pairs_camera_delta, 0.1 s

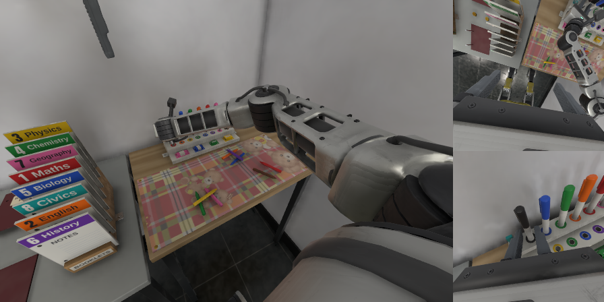R -214 -94 679, -22 -15 96, 97 -16 20, 25. L -220 -124 210, 0 77 64, 81 -37 45, 110. Base. Head -36 40. Camera 459, 0 -77 -64

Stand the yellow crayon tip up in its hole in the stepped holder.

R: position x=+9 y=+7 z=-23 rotation rx=-3.1 ry=-1.3 rz=+1.9 | L: position x=+0 y=+0 z=+0 | base forward=+0 left=+0 turn_left=+0.0 | head pan=+0.0 tilt=-0.1
